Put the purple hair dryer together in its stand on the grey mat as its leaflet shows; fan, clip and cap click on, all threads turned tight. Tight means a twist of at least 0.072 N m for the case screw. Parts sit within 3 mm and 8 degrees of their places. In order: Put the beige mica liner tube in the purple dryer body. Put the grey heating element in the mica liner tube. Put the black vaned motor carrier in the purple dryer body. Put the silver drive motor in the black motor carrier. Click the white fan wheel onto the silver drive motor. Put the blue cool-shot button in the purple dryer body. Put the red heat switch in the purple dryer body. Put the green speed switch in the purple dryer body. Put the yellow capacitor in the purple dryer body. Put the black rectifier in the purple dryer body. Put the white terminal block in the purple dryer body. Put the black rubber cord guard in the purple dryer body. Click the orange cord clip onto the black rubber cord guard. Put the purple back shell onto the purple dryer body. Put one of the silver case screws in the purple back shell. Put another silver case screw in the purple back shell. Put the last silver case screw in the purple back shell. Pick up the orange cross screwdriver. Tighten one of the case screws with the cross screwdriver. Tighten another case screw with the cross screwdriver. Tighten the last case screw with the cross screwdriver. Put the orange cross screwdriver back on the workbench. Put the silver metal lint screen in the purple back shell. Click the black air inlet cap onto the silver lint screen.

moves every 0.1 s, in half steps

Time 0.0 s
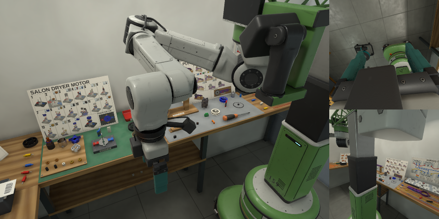C534 R487612337500600500466500594094e477546422

hold
R500494500
R500480500e500482500
R500468500e500466500
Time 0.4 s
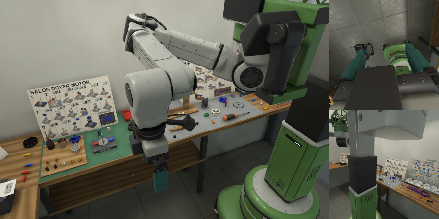C534 R487610337500600500466500594094e477544422

R500466500e500462500
R502476500e500476500
hold
hold
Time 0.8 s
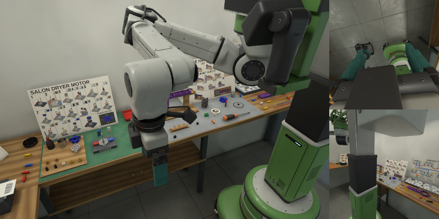C534 R487606337500600500466500594094e477539422

hold
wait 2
R496502504500502500500
R488508512500506500500
R474518523500512500500e497528526
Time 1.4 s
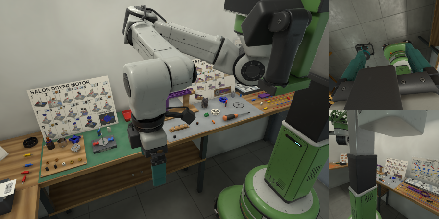C534 R486606338500600500467500595094e477539423

R461528537500518500500e495550542
R449540551500526500500e499564558
R443550565500532500500e505576568
R441558575500536500500e514586578
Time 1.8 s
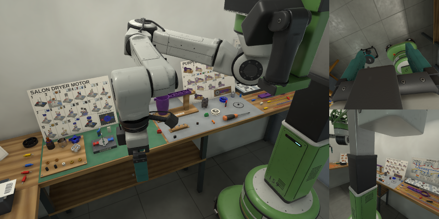C534 R476614348500600500485500599094e477552434

R444564585500540502500e524596584
R450568591500544502500
R460570593500544500500e544602579
R468568591500544500500e549612567
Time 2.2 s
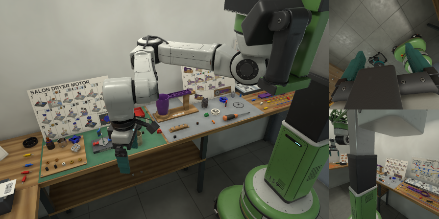C534 R465629367500600499515501599094e483572451

R478564582500542500500e555608559
R485556574502538502500e553586547
R493548562502532502500e549572535
R497538548502524500500e541556525
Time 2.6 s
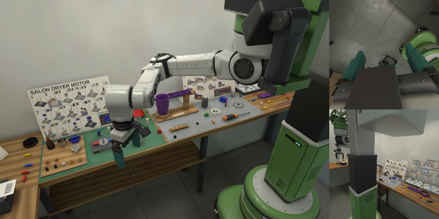C534 R462641382500600500542500591094e495591462

R501528534500518500500e530540515
R500516520500510500500e518522510
Re506508502
hold
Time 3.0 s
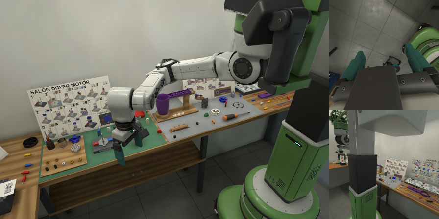C534 R462645387500600500550500587094e499597464

hold
hold
B501501497
B503503488
R500500500 B506506476
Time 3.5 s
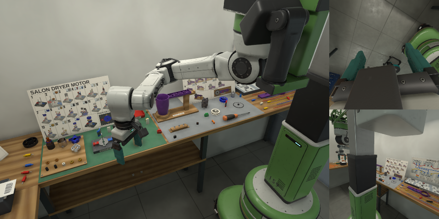C534 R461645390500600500551500586094e499597466

R500500500500502500500 B510509464
B513511452
R500500500 B516513442
B518515435
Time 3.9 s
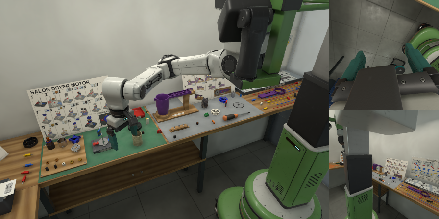C534 R452645409500600500563500577094e502597479

B520517429
B521517426
B520517426
B520517428
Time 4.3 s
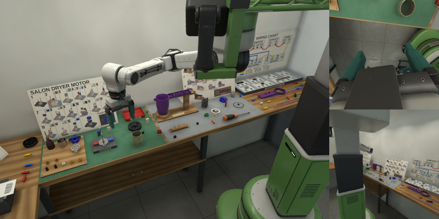C534 R446645442500600500579500562094e509597499

B519516432
B517514439
B514512447
B511510458
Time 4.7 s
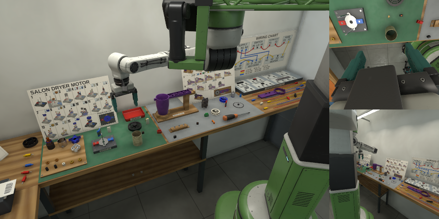C534 R446645470500600500589500546094e519597515

B508508470
B505504483
hold
hold
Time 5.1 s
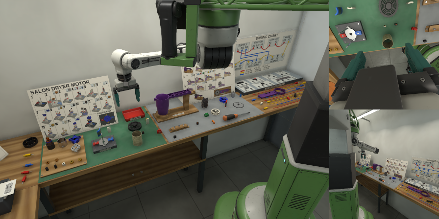C534 R447645479500600499591500540094e522597519

hold
hold
R506524488500500500460e500488504 B500500500
R513550474500502500460e504492504
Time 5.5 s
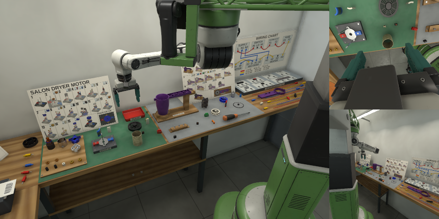C534 R447647478500600500592500540094e522596520

R519576466500502500460
R521590462
R521598462500502500460
R521596466500502500460e512554478
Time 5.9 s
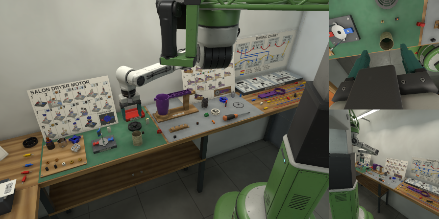C534 R451665471500600500592500539068e524605516

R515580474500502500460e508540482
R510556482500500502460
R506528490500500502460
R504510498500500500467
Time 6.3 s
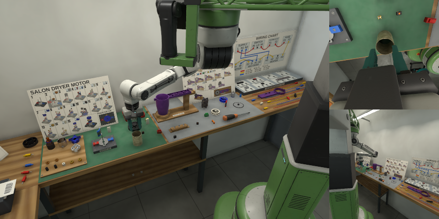C534 R454678467500600500592500538032e526612513

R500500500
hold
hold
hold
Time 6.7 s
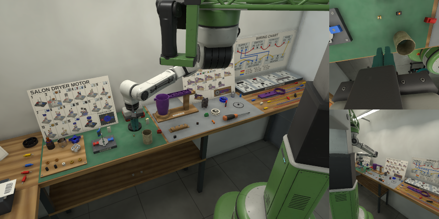C534 R454678466500600499592500538006e525612513

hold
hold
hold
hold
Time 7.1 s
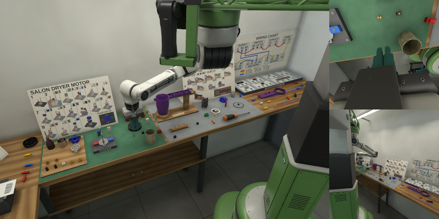C534 R454678466500600499592500538006e525612513

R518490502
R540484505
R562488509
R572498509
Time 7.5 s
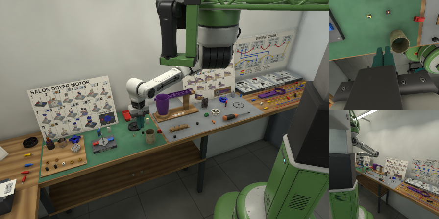C534 R463676468500600499592500538006e533611515

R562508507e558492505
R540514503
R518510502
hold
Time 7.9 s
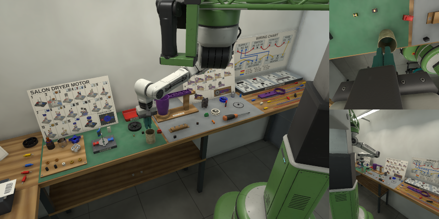C534 R470678469500600499592500538006e542610515

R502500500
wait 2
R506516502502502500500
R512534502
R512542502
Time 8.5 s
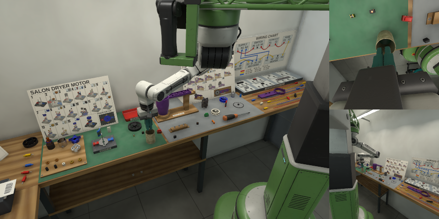C534 R472681469500600500593500538006e543611514

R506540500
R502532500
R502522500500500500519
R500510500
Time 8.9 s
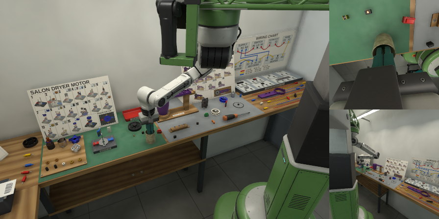C534 R473688469500600500593500538006e544614513

hold
R500500500
hold
hold
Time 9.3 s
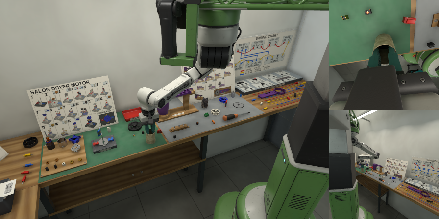C534 R473689469500600500593500538022e544615513

hold
hold
R500470502
R502440506e500468518
R504414518e509450528
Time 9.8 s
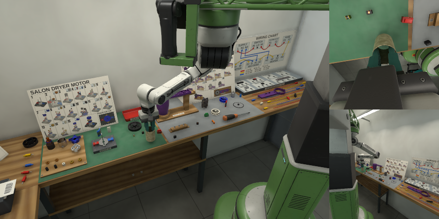C534 R473683469500600500593500537022e545612514

R507404534
R507404554
R509412568
R520424578
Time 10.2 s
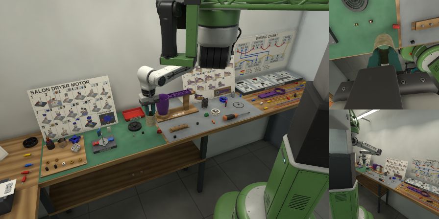C534 R474663480500600500593500538022e550599520

R530432583e562430513
R534442589e566430507
R534450593e564442499
R532458599e560454493
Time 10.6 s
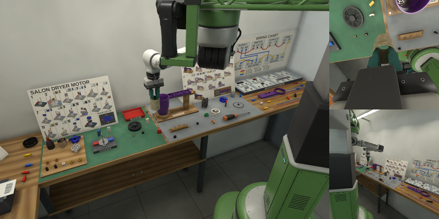C534 R481650498500600500593500538022e564585521

R532468603e552460491
R530478605e542468491
R528488601e532480491
R524502580e520490494
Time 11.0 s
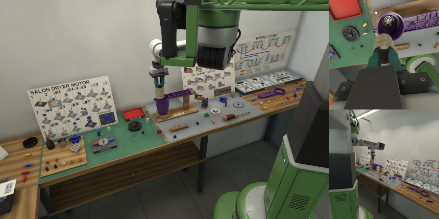C534 R487646520500600500593500538022e573579519

R517514554
R509514526
hold
hold
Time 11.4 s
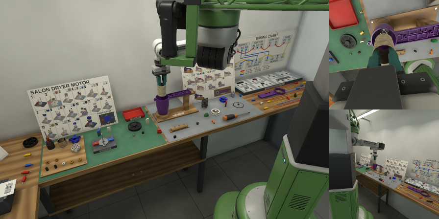C534 R489648527500600500593500538022e574579518

hold
R500526498500498500500
R500556494
R500580494
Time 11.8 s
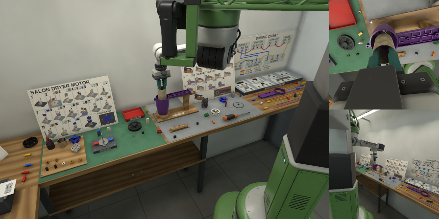C534 R489655527500600500592500539022e574582518

R500588498e494548492
R500592500
R500588500
R500576498
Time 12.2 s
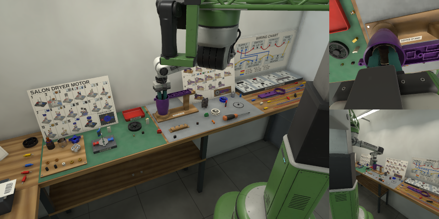C534 R489674527500600500592500538022e572593516

R500560500
R500540500
R500526500
R500518500
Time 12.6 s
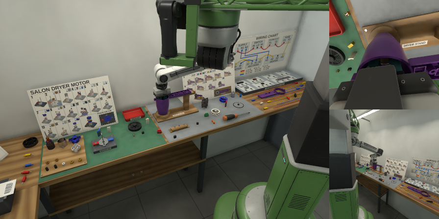C534 R489683527500600500592500538022e571599514

R500516500
hold
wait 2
R500500500500500500490
R500500500500500500490
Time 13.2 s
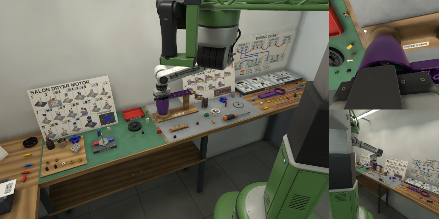C534 R489684527500600500592500538022e571601514

R500500500500500500490
R500500500500500500491
hold
hold
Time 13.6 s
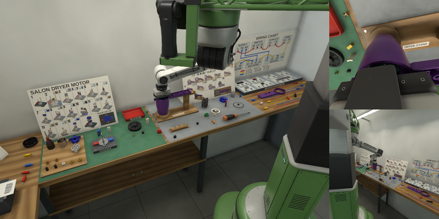C534 R489684527500600500592500538010e571601514

R500484500e502488504
R500456500e508472508
R500434500e512462510
R500428500e512460510
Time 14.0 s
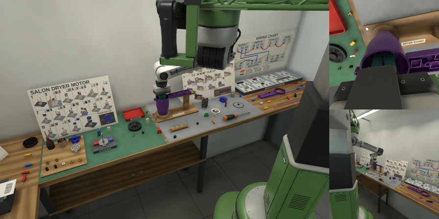C534 R489676527500600500592500538007e572596515

R500430498e508458510
R500428500500500500505e508456510
R518436508502500502500e524456502
R548450521506498504500e554464485
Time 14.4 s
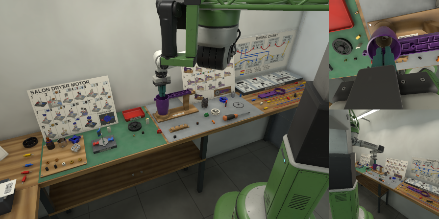C534 R490662527499600501592500538007e575587517

R577464532510498504506
R593478538512496504500
R599490540512496506500
R601496542512496506500
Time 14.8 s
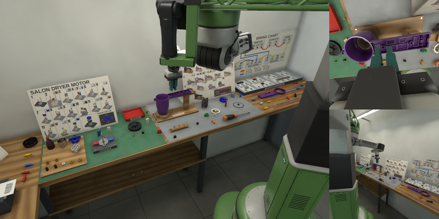C534 R509657535496599509591500541013e593582508

R601500540512498506500e583486434
R601504540514498506500e575488433
R601510542514496506500e567496431
R601516542514496506500e559502431
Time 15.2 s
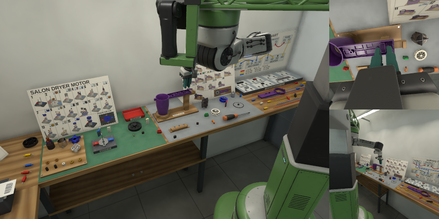C534 R530658543491598518590500543013e609580494

R599520540512498506500
R597528540512498506500
R589542538514496506500
R579558532514496506500
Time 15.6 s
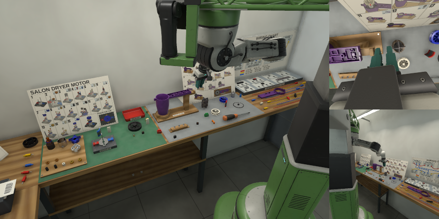C534 R550664552486595527589500545013e618583480

R559562525512498506500
R534556515508498504500
R514540506506498502500e500526486
hold
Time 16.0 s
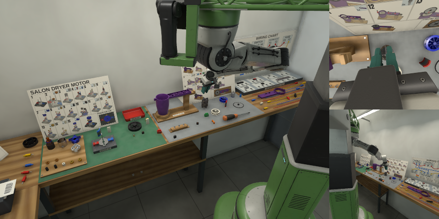C534 R558675556483593533588500547013e620591474

hold
hold
R498524500500504500500
R498546502500506500500
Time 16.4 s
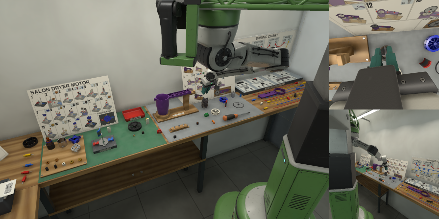C534 R559677556483593534589500546013e619593474

R496546502
R500530500500502500500
R502516498
hold
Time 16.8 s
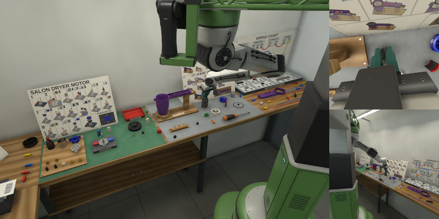C534 R558685556483593533590500544013e617598474

hold
R500498500500500500486
hold
hold
R498500500
